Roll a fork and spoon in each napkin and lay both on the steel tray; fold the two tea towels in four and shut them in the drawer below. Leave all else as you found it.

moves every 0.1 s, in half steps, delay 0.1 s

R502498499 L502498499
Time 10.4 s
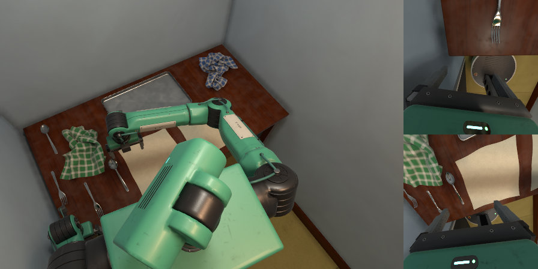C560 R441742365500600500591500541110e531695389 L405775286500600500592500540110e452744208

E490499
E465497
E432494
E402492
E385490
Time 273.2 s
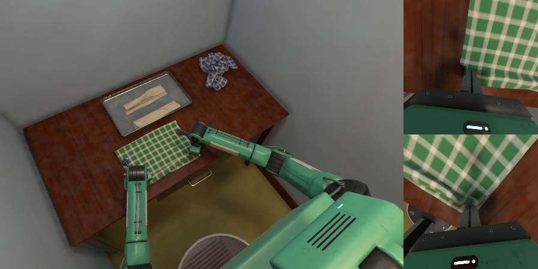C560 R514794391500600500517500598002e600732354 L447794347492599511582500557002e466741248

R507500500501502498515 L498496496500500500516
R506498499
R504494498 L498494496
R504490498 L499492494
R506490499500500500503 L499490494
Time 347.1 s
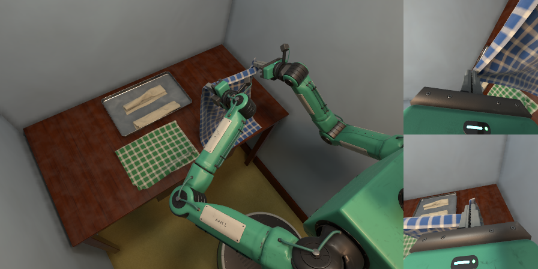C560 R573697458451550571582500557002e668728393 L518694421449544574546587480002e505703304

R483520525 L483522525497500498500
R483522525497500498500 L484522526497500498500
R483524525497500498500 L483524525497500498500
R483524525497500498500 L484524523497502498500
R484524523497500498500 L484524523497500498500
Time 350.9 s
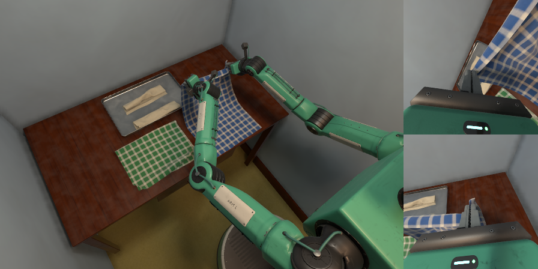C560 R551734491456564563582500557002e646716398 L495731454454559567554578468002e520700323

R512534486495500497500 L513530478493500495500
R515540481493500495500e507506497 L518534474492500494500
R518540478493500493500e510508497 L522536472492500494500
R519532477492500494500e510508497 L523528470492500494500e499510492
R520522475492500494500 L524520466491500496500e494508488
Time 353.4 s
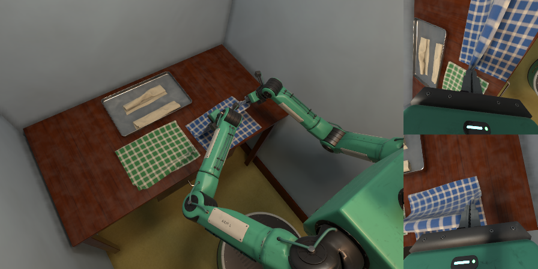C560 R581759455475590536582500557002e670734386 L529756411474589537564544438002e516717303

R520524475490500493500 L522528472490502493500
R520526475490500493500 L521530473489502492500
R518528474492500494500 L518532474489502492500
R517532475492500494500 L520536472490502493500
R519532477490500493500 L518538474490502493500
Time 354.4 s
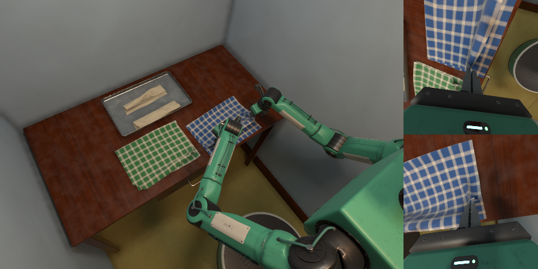C560 R591777443487597519582500557002e674738380 L539777399487597519566523429002e520723299

R507520490495500497500 L508522489495500497500
L505510493
R501502496 L502502497
hold
hold
R501496498
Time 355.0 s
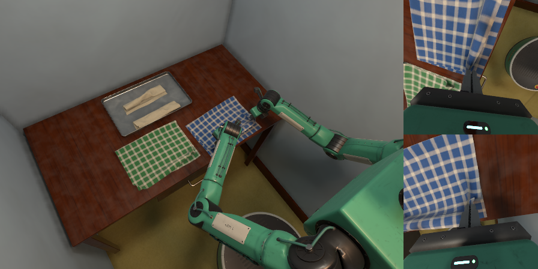C560 R591780442488598517582500557002e674738379 L540780397489598517566520428002e521724299

hold
R501496498
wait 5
R505498493 L501500496
R508502489498500499500 L502502494498500499500
R511506484 L505506493
R513508482498498496500 L506508492498500499500
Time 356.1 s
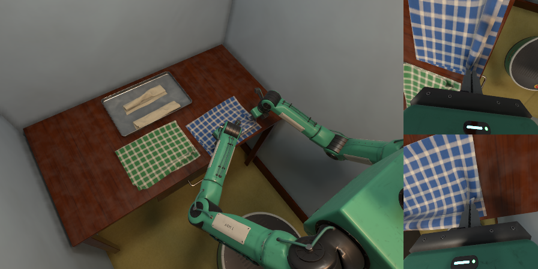C560 R593781440489598516582500557002e675739379 L541781397489598516567519428002e521724298

R514510483 L506512492497500500500
R513508485498500499500 L503512492497500498500
R512510486498500499500 L505512493497500498500
R509512487497500498500 L502512494
R508512489 L503512495498500499500
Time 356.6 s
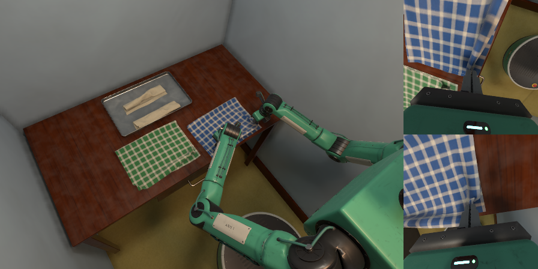C560 R595784437490598515582499557002e678740377 L542784395490599514567517428002e522725298

R506512492498500499500 L501512496498500499500
R503512495498500499500 L502512497498500499500
R502512497 L501514498498500499500
R502512497498500499500 L501514498498500499500
R501514498497500498500 L498514499498500499500
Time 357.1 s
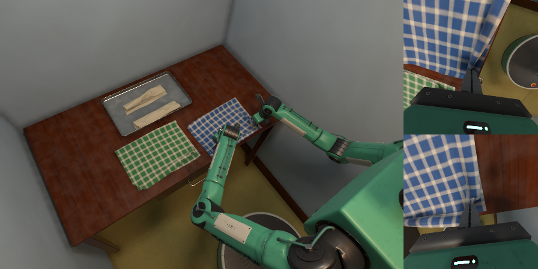C560 R596787436491599513582500557002e678741376 L542788395491599513567515427002e523726299

R498516499 L497516500497500498500
R497516500 L496516502
R498516503498500499500 L498514503498500499500
R497514505 L498516503
R497512505498500499500 L498514503498500499500
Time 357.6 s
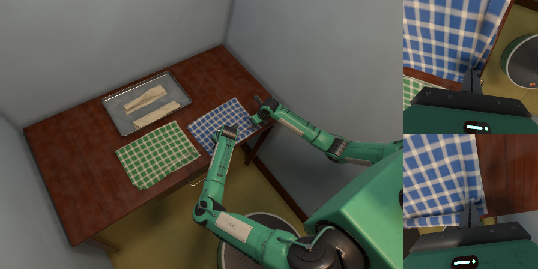C560 R596792436493599511582500557002e676741376 L541792396493599510567513427002e525726300

R497510500 L496510502
hold
R500500500
hold
L501500498
R501498498500500500510 L501500498500500500510
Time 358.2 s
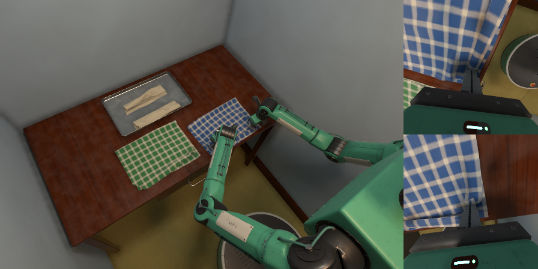C560 R595794437493599510582500557002e675740376 L541794397493599510567512427002e526726301

R501498498500500500505 L501500498500500500505
R501500498500500500507
R500498497500500500497 L501498498500500500505
R500498497500500500503
hold
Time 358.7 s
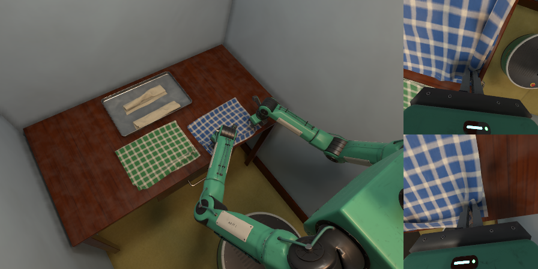C560 R595794437493599510582500557007e675740376 L541794397493599510567512427008e526727301

R501498498501500498505 L500498497500500500505
hold
R501498498500500500505 L501498498500500500504
L501498498
R501498498500500500504 L501498498500500500505
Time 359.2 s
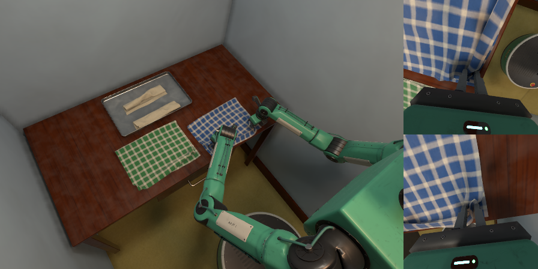C560 R595794437494599510582499557017e675740376 L541794397493599510567512427017e526726301

hold
R500498497500500500504 L500498497500500500504
hold
hold
L501498498
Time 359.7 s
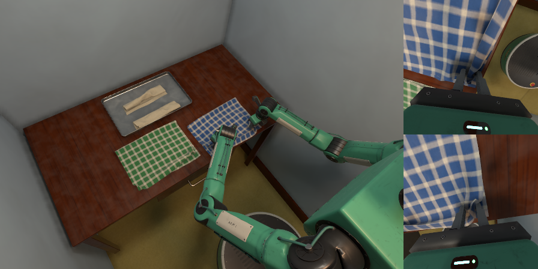C560 R595794437494599510582500557025e675740376 L541794397493599509567512427026e526726301

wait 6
R501488498 L501484498502500501500
R502474497 L500470497
R501458496502500501500 L500454497502500501500
R501450496 L501446496502500501500
R501452496 L502452494502500501500
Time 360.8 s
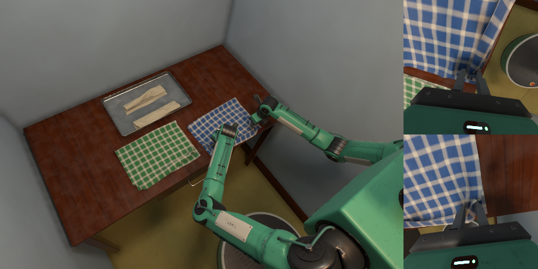C560 R596790437493599510582500557025e675740377 L541789397493599510567513427026e524726301

R501458498 L502466494503500502500
R501468498 L502482490508502506500
R502474497 L500492483513502509503
R501478496 L501498471516504511500
R501478496 L500500461516504511500
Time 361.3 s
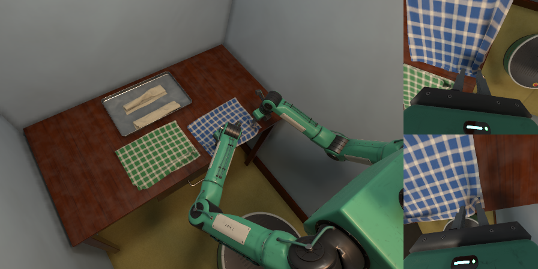C560 R596780436493599510582500557025e676739378 L541782395488598516566520427029e521725297

R501482496 L499500453515504513500
R501484498 L499500446515504513503
R501484498 L500500441516504511500
R502484497 L500502441516504511500e476504437
R502486497e503496510 L497502442515504513500
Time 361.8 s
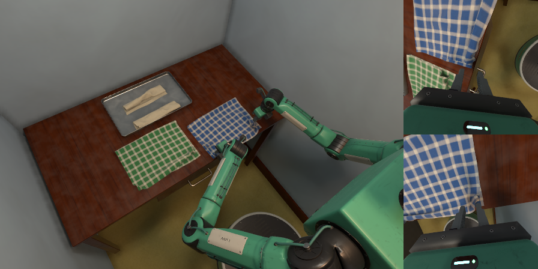C560 R596776436493599510582500557025e676739379 L541782383478593531560537429032e516728281

R501488498 L495502448515504513503
R501488498 L495502455516502511500
R501488496 L495504462516502511500
R501486496 L491508467515502510500
R502488497 L492512470512502511500
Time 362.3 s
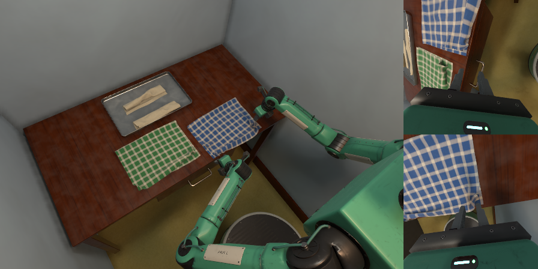C560 R596773436493599510582500557025e677738381 L539783369469583545552555434035e511729263

R501488498 L492518470512502511500
R501488498 L493522471512502511503
R501488498 L491528471513502509500
R502488497 L490532473515502510500
R502488497 L490536473512500511500
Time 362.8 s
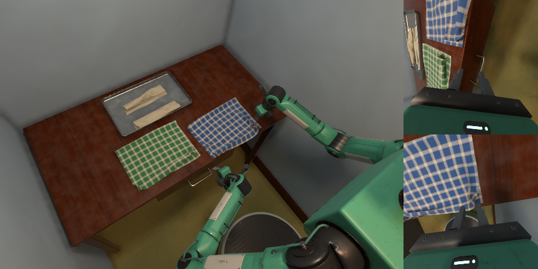C560 R596770436493599510582500557025e676738381 L537788363463576554546565440038e512730255

R501490498 L490540476512500511500
R501492498 L491542479513502509500
R501492498 L489546480513502509503
R502490497 L488548482514502512500
R502490497 L490548483514502512500e518512488
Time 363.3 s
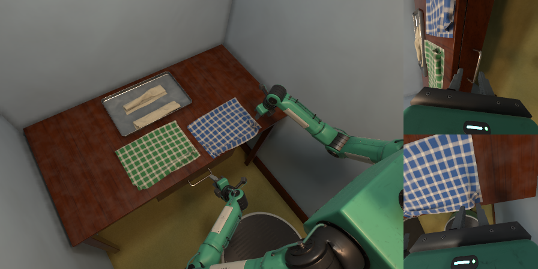C560 R596768435493599510582500557025e676738382 L534799357457565562538576447041e515732246

L490540486510500507500
R503496500 L491526491507500505500
L496514495
R501496498
hold
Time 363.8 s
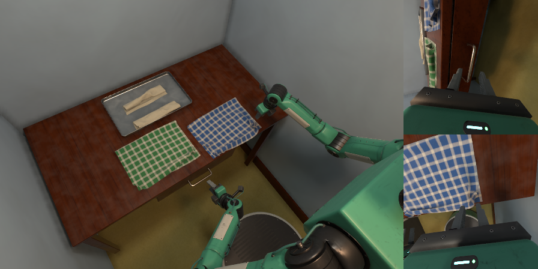C560 R597767435493599510582500557025e677737382 L531809354454557567533582453041e519735244

hold
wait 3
L502498501
hold
hold
hold
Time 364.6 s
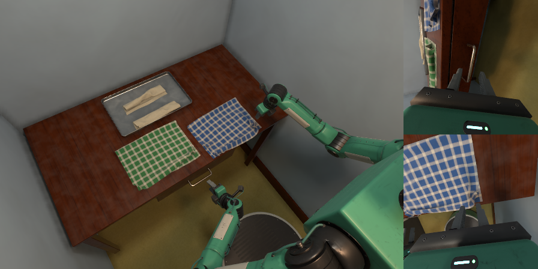C560 R596767435493599510582500557025e676737382 L531808354454557567533582453041e519735244

L500502500
L498504503502500501497
L494508508
L492510511
L491512513
L492512514500500500496
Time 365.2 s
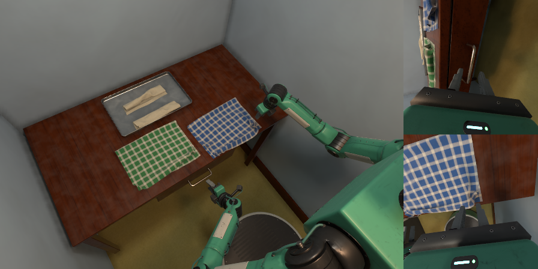C560 R596767435493599510582500557025e676737382 L530810356453557568532582453038e520736246

L492512511
L492510511
L491510513
L492510514
L491510513
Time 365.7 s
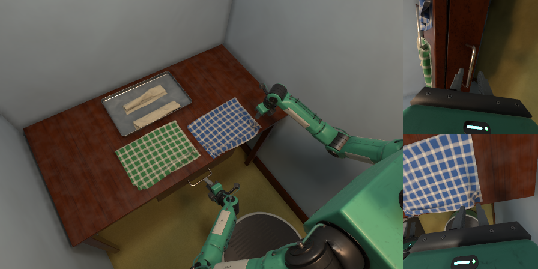C560 R596767435493599510582500557025e676737382 L527814360453557568532582453034e521737249

L491510513500500500497
L491510513
L491510513
L491510513
L492510511
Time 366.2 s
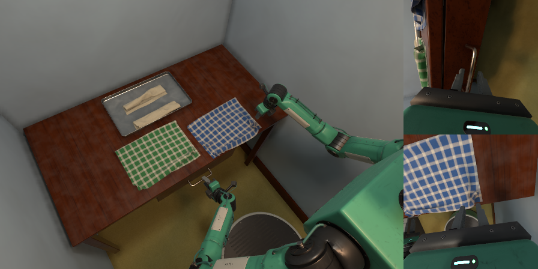C560 R596767435493599510582500557025e676737382 L524817364453557568532582453031e522738253

L494508508
L495504507
L498502503
hold
hold
